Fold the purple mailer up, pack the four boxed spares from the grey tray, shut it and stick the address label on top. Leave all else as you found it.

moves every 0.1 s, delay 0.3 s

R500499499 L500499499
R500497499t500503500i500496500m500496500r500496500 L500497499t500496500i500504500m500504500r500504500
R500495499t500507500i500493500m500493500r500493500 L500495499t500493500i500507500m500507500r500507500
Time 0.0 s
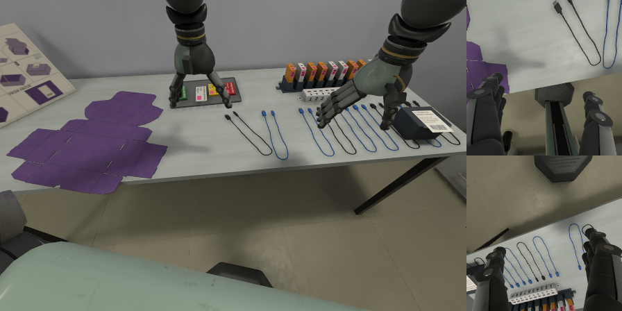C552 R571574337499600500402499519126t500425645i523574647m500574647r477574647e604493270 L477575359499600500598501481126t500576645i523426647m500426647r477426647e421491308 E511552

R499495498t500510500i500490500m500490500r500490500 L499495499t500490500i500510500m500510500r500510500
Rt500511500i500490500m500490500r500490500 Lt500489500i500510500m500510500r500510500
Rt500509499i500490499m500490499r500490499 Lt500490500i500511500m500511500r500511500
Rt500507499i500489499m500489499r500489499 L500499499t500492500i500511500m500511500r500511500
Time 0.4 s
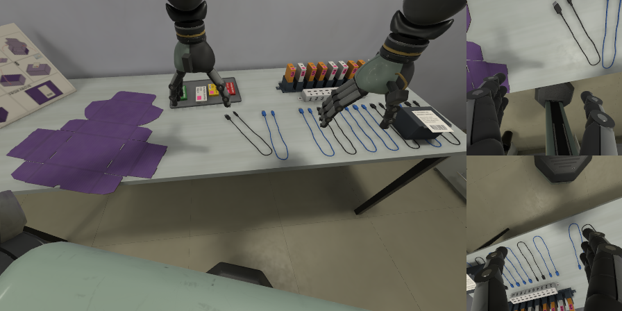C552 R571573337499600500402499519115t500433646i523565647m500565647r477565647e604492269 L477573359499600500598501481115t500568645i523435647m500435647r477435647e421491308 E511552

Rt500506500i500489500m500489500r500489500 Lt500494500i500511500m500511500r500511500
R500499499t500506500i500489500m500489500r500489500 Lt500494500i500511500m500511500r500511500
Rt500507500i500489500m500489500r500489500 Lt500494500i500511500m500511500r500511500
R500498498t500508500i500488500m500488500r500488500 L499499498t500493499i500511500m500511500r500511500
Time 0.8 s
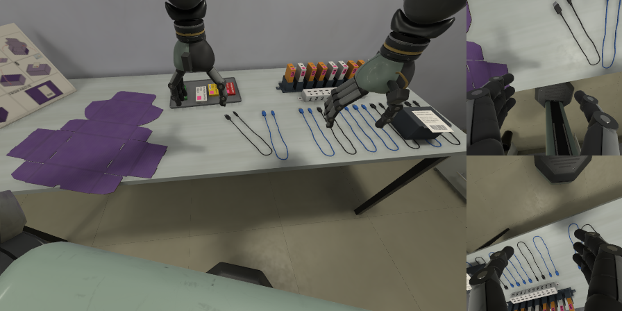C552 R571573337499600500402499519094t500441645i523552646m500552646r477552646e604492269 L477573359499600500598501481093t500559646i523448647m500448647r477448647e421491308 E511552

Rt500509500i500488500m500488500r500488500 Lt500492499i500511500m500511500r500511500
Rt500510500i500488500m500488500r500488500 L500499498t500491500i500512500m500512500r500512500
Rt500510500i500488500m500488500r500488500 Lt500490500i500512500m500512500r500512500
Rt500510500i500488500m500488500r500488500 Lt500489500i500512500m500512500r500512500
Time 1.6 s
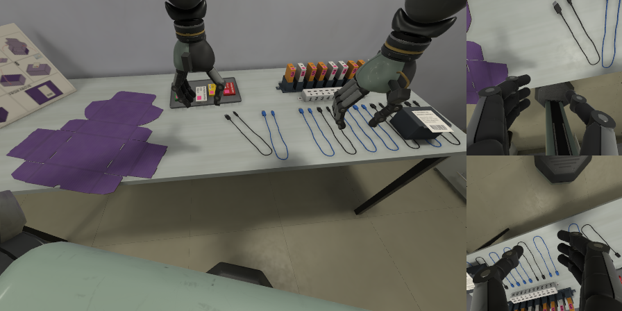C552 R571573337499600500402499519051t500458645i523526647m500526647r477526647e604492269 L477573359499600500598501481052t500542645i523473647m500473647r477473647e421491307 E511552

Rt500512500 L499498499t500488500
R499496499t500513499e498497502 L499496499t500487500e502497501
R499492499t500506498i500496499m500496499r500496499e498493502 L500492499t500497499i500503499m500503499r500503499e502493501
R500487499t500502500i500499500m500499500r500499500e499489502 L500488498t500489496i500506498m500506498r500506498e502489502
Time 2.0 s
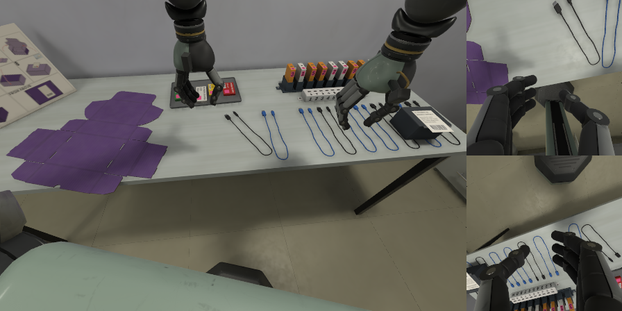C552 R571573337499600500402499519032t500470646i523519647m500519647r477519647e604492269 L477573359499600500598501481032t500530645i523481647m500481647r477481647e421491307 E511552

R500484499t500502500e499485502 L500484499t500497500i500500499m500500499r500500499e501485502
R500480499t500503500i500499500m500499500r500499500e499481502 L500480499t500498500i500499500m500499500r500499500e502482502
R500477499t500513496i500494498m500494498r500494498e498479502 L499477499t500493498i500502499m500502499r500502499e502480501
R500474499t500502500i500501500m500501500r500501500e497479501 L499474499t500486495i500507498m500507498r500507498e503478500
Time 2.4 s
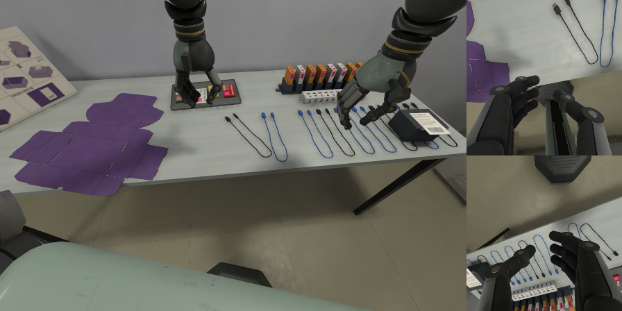C552 R571572337499600500402499519023t500477645i523517646m500517646r477517646e604493269 L477573359499600500598501481019t500521644i523484646m500484646r477484646e421492307 E511552

R499475499t500502500i500500499m500500499r500500499e498479501 L500474499e503479500
R499478498t500497502i500504501m500504501r500504501e499480502 L500478499t500504502i500496501m500496501r500496501e502480501
R500478499e499480502 L500479499t500508504e502480501
R500480499e499481503 L499480499e502481502
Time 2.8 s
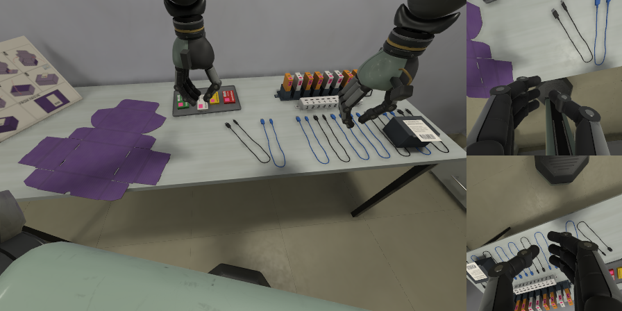C552 R571571337499600500402499519017t500482644i523516646m500516646r477516646e603492269 L477571359499600500598501481004t500510641i523489644m500489644r477489644e422491307 E511552

R500480499e499480502 L499479499i500497501m500497501r500497501e502481502
R499478499e499480502 L500478498e502480501
R499478499e499480502 L500479498e502480501
R500478498e499480502 L500479499e502480501
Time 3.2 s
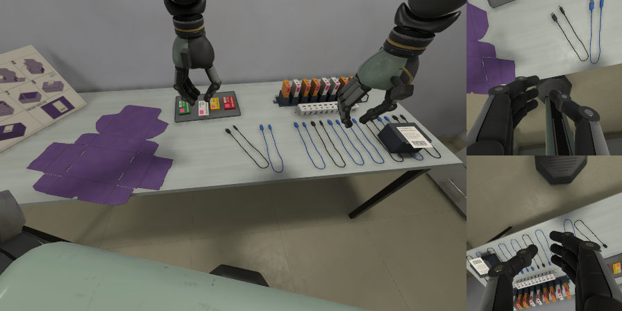C552 R571571337499600500402499519020t500480645i523518646m500518646r477518646e603492269 L476571359499600500598501481019t500519645i523482646m500482646r477482646e422491307 E511552

R500479498e499480502 L499479499e502481502
R499481499e499481503 L499480499e502481502
R499479499e498480503 L500479499e502480502
R500479499e499480502 L500479499e502480502
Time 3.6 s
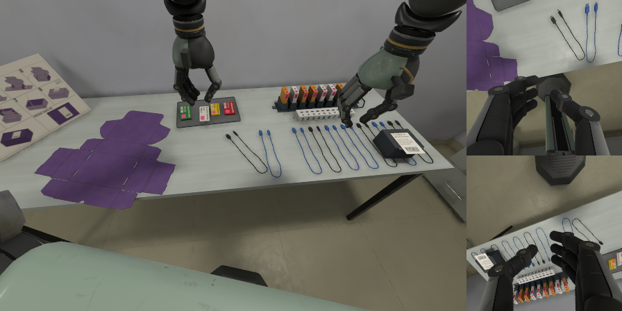C552 R571571337499600500402499519020t500480645i523518646m500518646r477518646e603491269 L477571359499600500598501481020t500519645i523482646m500482646r477482646e422490307 E511552

R500478499e499479502 L500478498e502480501
R500477499e498479502 L499477498e502479501
R499478499e499480502 L499479499e502480502
R499480498e499481503 L499480499e502481502
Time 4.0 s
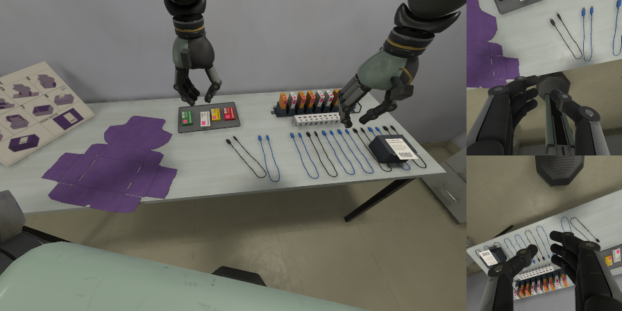C552 R571571337499600500402499519020t500480645i523518646m500518646r477518646e603492269 L477571358499600500598501481020t500519645i523482646m500482646r477482646e421491307 E511552

R500479499e499480502 L500479499e502480502
R500479499e499480502 L500479499e502480502
R500477499e498479502 L500477499e502479501
R499478498e498480502 L500478498e503480501
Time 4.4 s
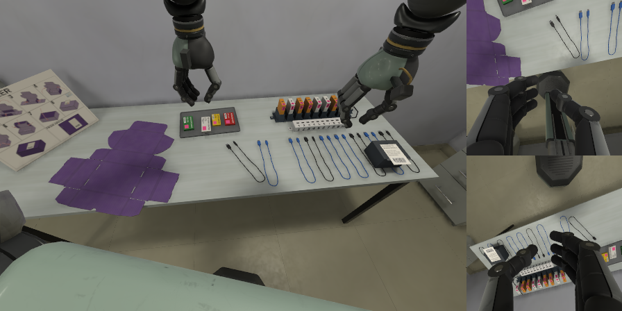C552 R571571337499600500402499519020t500480645i523518646m500518646r477518646e603491269 L477572358499600500598501481020t500519645i523482646m500482646r477482646e421490307 E511552

R499479498e498480502 L499479498e502481501
R500480498e499481503 L499480499e502481502
R500480499e499481503 L500480499e502481502
R500480499e499481503 L500480499e502481502
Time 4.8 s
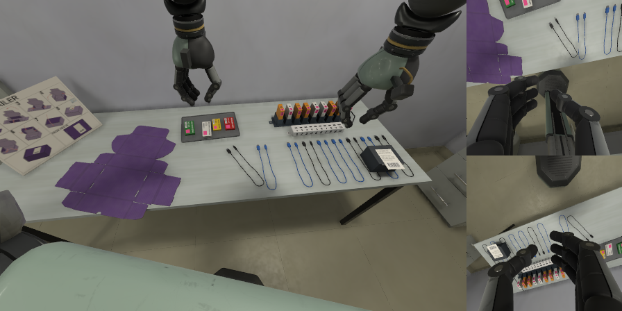C552 R571571337499600500402499519020t500480645i523518646m500518646r477518646e603492268 L476571358499600500598501481020t500519645i523482646m500482646r477482646e421491306 E511552

R499480499e499480503 L500480499e502481502
R499484498e500482504 L499484498e501482504
R500489498e500487503 L499489498e501488503
R500493499e499494503 L500493499e502494502
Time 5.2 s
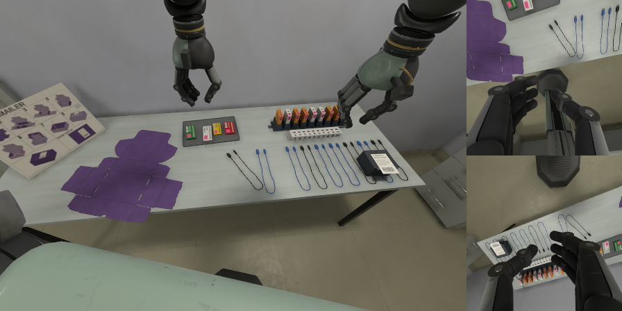C552 R571571337499600500402499519020t500480645i523518646m500518646r477518646e603491269 L477572359499600500598501481020t500519645i523482646m500482646r477482646e421490307 E511552

hold
hold
hold
L499499498
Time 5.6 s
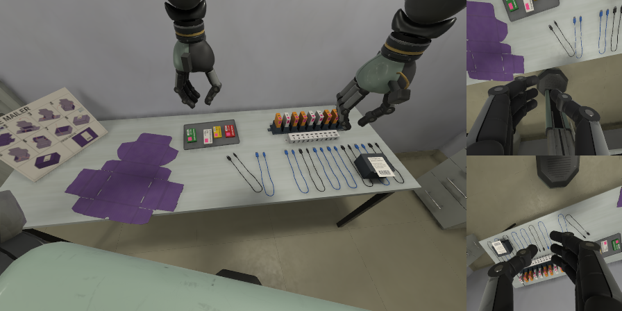C552 R571573337499600500402499519020t500480645i523518646m500518646r477518646e604492269 L477573359499600500598501481020t500519645i523482646m500482646r477482646e421491307 E511552

R499499498
E496503
E481515
E463529
E455535
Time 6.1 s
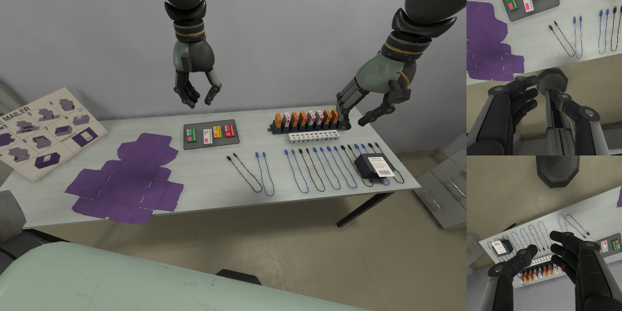C552 R570572338499600500402499518020t500480645i523518646m500518646r477518646e604492270 L475573358499600500598501482020t500519645i523482646m500482646r477482646e420491307 E510552

E465527
hold
hold
hold
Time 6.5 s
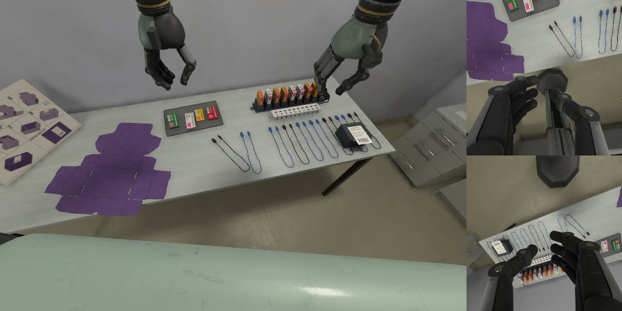C560 R552571350499600500400499502020t500480645i523518646m500518646r477518646e596490288 L455571355499600500600501498020t500519645i523482646m500482646r477482646e409489295 E501559

hold
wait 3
B500503500
B500510500
B500517500
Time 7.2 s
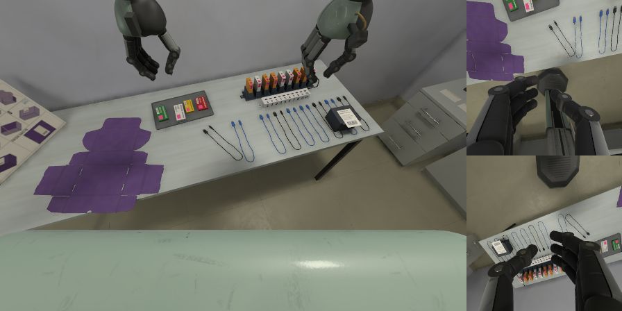C560 R551570351499600500400499500020t500480645i523518646m500518646r477518646e595490290 L454571354499600500600501500020t500519645i523482646m500482646r477482646e409488294 E500560

B500524501
B501530501
B501536501
B500542501
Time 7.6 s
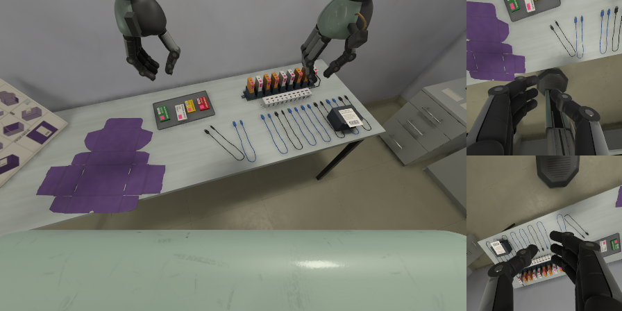C560 R550570351499600500400499500020t500480645i523518646m500518646r477518646e593490290 L453571354499600500600501500020t500519645i523482646m500482646r477482646e407488294 E500560

B500547501
B501553501
B501557502
B500560502
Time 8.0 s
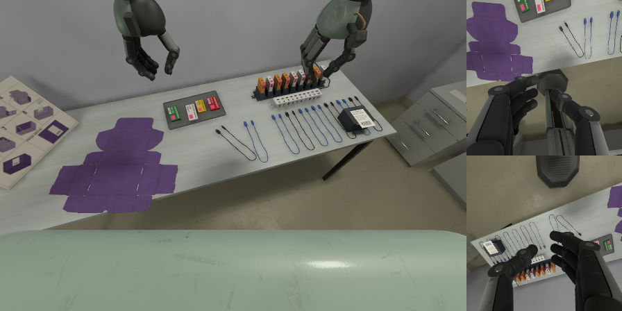C560 R550570351499600500400499500020t500480645i523518646m500518646r477518646e592490290 L453571354499600500600501500020t500519645i523482646m500482646r477482646e405488293 E500560

B500564502
B501567502
B501568502
B501569502
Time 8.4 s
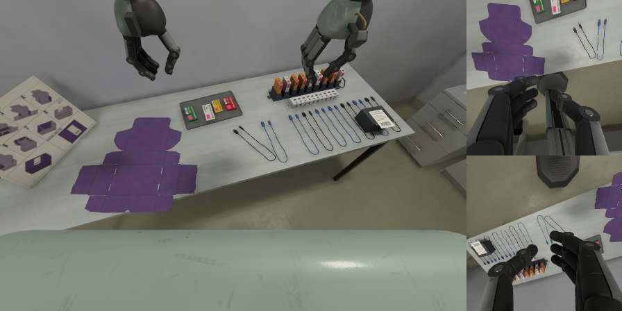C560 R550570351499600500400499500020t500480645i523518646m500518646r477518646e595490290 L453571354499600500600501500020t500519645i523482646m500482646r477482646e408488293 E500560

B501569502
B501569502
B500567501
B500567501
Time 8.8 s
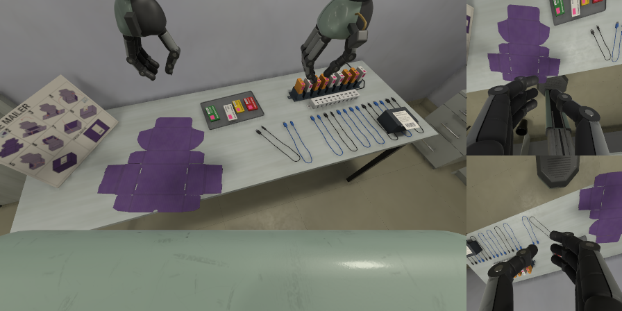C560 R551570351499600500400499500020t500480645i523518646m500518646r477518646e591490290 L454571354499600500600501500020t500519645i523482646m500482646r477482646e405488294 E500560

B501564502
B501561502
B501556502
B501553502
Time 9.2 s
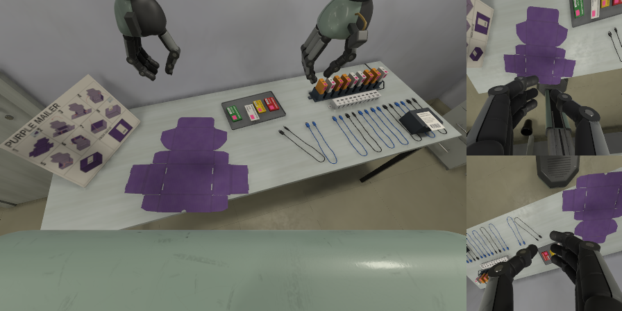C560 R551570351499600500400499500020t500480645i523518646m500518646r477518646e592490290 L454571354499600500600501500020t500519645i523482646m500482646r477482646e405488294 E500560

B501548501
B500543501
B500537501
B500530501
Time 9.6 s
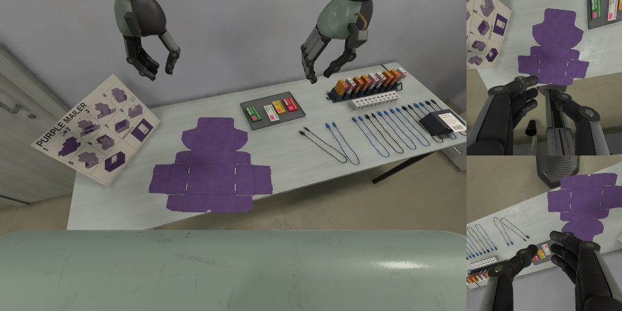C560 R551570351500600500400500500020t500480645i523518646m500518646r477518646e596490290 L454571354500600500600500500020t500519645i523482646m500482646r477482646e410488293 E500560

B500524500
B500518500
B500510500
hold
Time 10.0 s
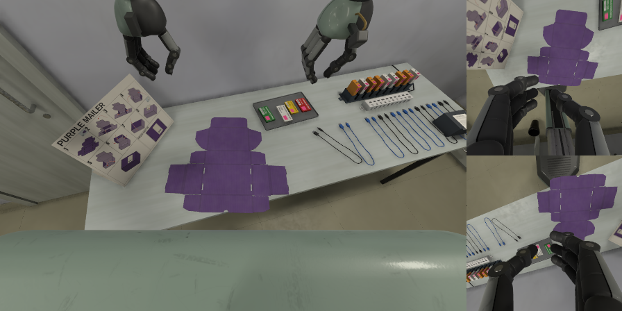C560 R551570351500600500400500500020t500480645i523518646m500518646r477518646e597490290 L454571354500600500600500500020t500519645i523482646m500482646r477482646e410488294 E500560

hold
hold
hold
hold
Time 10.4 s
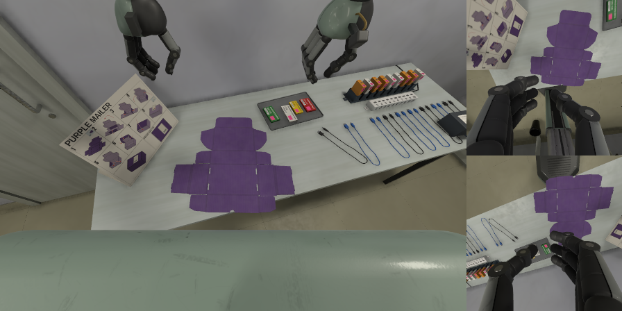C560 R551570351499600500400499500020t500480645i523518646m500518646r477518646e596490290 L454571354499600500600501500020t500519645i523482646m500482646r477482646e409488294 E500560

hold
hold
hold
hold
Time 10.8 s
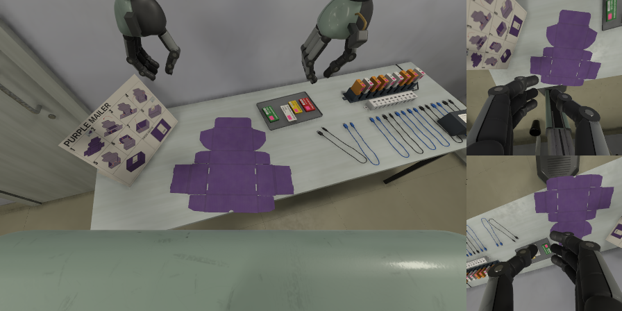C560 R551570351499600500400499500020t500480645i523518646m500518646r477518646e595490290 L454571354499600500600501500020t500519645i523482646m500482646r477482646e408488294 E500560

hold
L500500499
L499504499
L499510500500501499500
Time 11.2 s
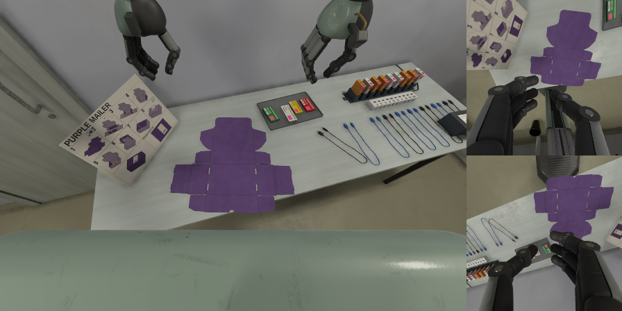C560 R551570351499600500400499500020t500480645i523518646m500518646r477518646e595490290 L454571354499600500600501500020t500519645i523482646m500482646r477482646e409488294 E500560

L498517502499502498500e494514511
L498524503499503498500e491520515
L498531503499503497500e488524516
L497536502499503497500e486528516
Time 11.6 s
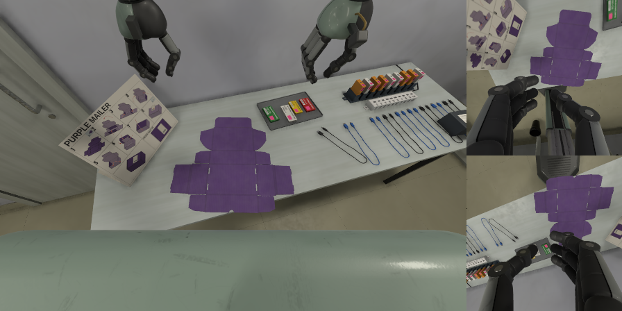C560 R551570351499600500400499500020t500480645i523518646m500518646r477518646e595490290 L453575355501600499600499498020t500519645i523482646m500482646r477482646e407491296 E500560

L496541501500504496500e484533516
L495545500500503496500e482538515
L493548498500502496500e481541513
L492553496500502496500e479545510
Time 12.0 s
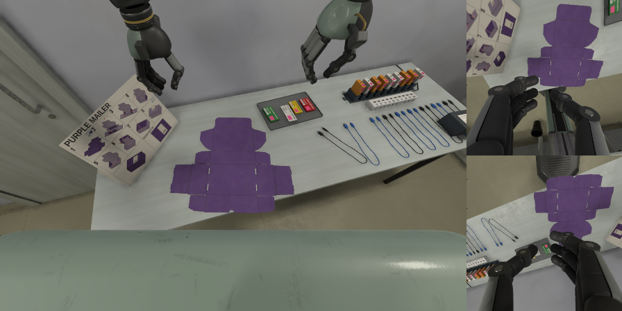C560 R551571351499600500400499500020t500480645i523518646m500518646r477518646e595490290 L453589357504600498600495494020t500519645i523482646m500482646r477482646e400504302 E500560

L491553494500501496500e478546506
L488555491500500496500e478548503
L486553488501499497500e478547498
L484553485501498498500e479545494
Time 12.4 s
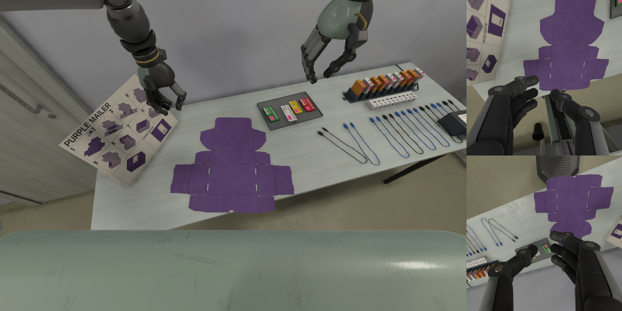C560 R551570351499600500400499500020t500480645i523518646m500518646r477518646e596490290 L450611356510599497599489490020t500519645i523482646m500482646r477482646e391522306 E500560

L483549484501498499500e483541492
L482547482501498500500e482539489
L482541482501497500500e484534487
L481537481501497501500e485530484
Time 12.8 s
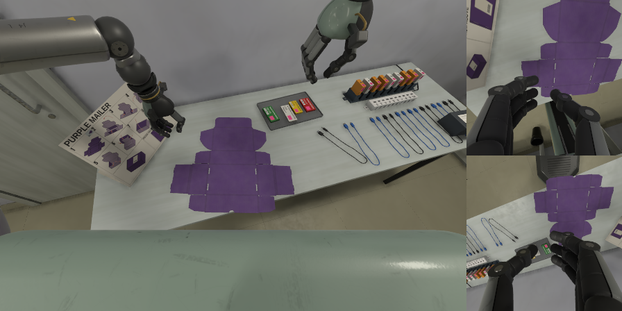C560 R551570351499600500400499500020t500480645i523518646m500518646r477518646e596490290 L444635351515599497599485492020t500519645i523482646m500482646r477482646e382542304 E500560

L481533481501497502500e488525486
L483528482501497502500e490520487
L485523484501498502500e492516489
L487516487500499502500e494512491
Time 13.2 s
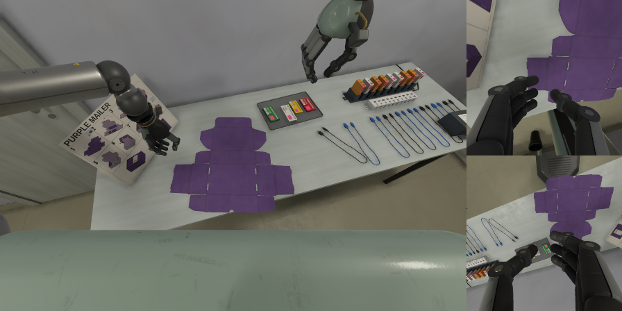C560 R551570351499600500400499500020t500480645i523518646m500518646r477518646e596490290 L435653344514599499599486495020t500519645i523482646m500482646r477482646e375555297 E500560

L491511490500499502500e497510494
L495506494
hold
hold
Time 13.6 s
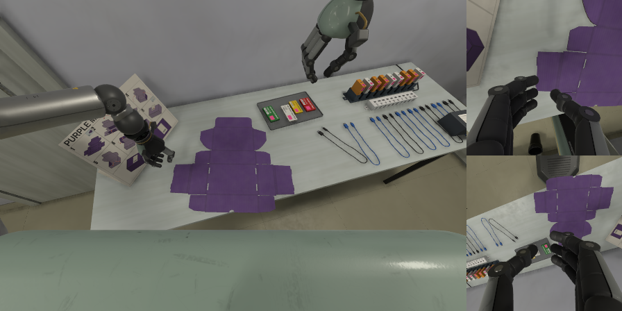C560 R551570351499600500400499500020t500480645i523518646m500518646r477518646e596489290 L429663338511599500599489498020t500519645i523482646m500482646r477482646e372560292 E500560

hold
hold
hold
R500500499500499500500
R501502499500498500500
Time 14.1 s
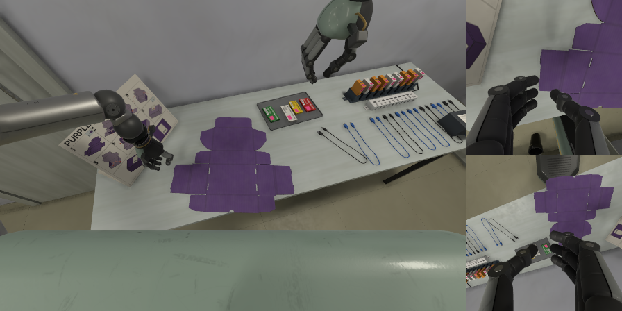C560 R551570351499600500400499500020t500480645i523518646m500518646r477518646e596490290 L428663338510599500599490498020t500519645i523482646m500482646r477482646e371561292 E500560

R501504499500495500500
R501507500500492501500
R501510501500490501500e503509508
R501513501500487501500e504512510
R501515502500485501500e504513510
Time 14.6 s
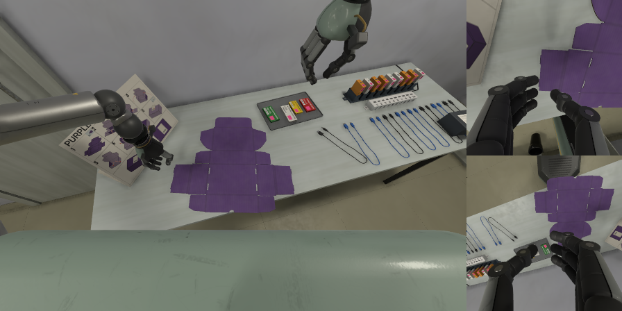C560 R551572351499600500400499493020t500480645i523518646m500518646r477518646e596490291 L428663338511599500599489498020t500519645i523482646m500482646r477482646e372561292 E500560

R501517502500482502500e504514510
R501520501500480502500e505515510
R501522501500478502500e506517511
R502523501500476502500e507519512
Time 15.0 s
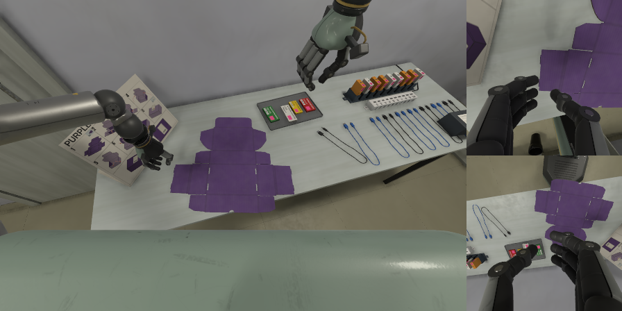C560 R551579353497600499404497471020t500480645i523518646m500518646r477518646e598496294 L428663338511599500599489498020t500519645i523482646m500482646r477482646e371561292 E500560

R502526501501474503500e508522512
R501528501501473503500e508522510
R502530500502472503500e508524510
R502530499502471503500e509525509
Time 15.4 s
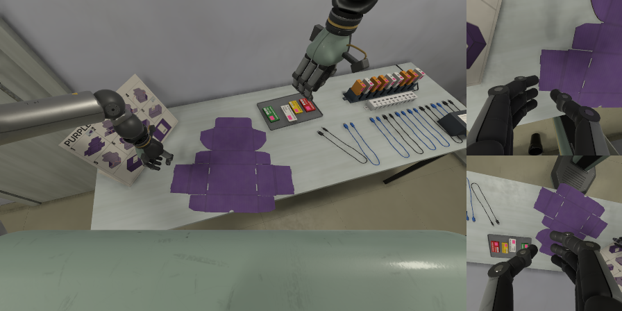C560 R551588353495600497418495443020t500480645i523518646m500518646r477518646e602504299 L428664338511599500599489498020t500519645i523482646m500482646r477482646e372561292 E500560

R503530498502470503500e510526508
R503532497503469503500e510527507
R503533497503468503500e510528506
R504534496503468503500e509528505
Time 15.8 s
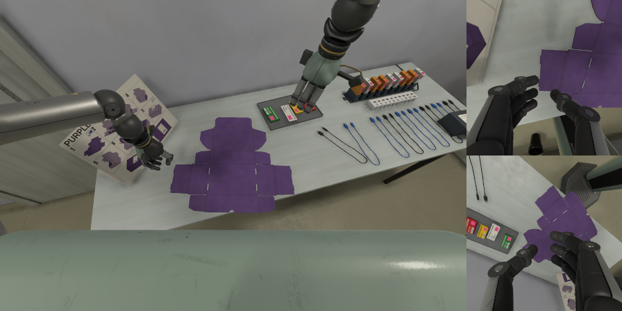C560 R552603354491600497456493411020t500480645i523518646m500518646r477518646e606514302 L428663338511599500599489498020t500519645i523482646m500482646r477482646e371561292 E500560

R505533495504468503500e510529503
R505534493504468503500e511529501
R506532492505469503500e510527499
R507532491505469502500e510527498
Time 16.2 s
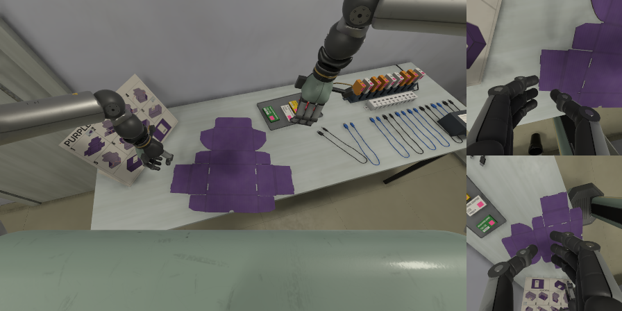C560 R553618353488599497503497400020t500480645i523518646m500518646r477518646e611527304 L428663338511599500599489498020t500519645i523482646m500482646r477482646e371561292 E500560

R507530491505470502500e509525497
R508530490504471502500e509525496
R508529489504472501500e510525495
R509528489505473500500e507523495
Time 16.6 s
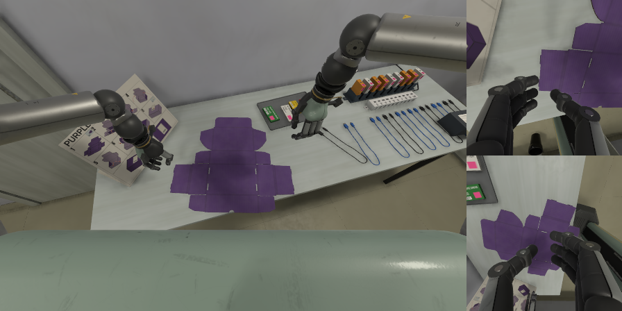C560 R555631350487599498542504409020t500480645i523518646m500518646r477518646e616538302 L428663338510599500599490498020t500519645i523482646m500482646r477482646e371561292 E500560

R509526489505474500500e507521494
R510525488504476500500e507520493
R509522488504478500500e507519492
R509520488504479500500e506515493
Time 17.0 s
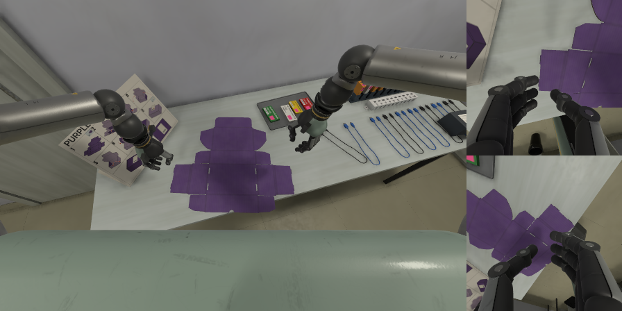C560 R560646346486599499579510439020t500480645i523518646m500518646r477518646e620548299 L428663338510599500599490498020t500519645i523482646m500482646r477482646e371561292 E500560

R509518489503480499500e505514493
R509517489503482499500e504513494
R508515490502484499500e504511494
R507513491502486499500e503509495
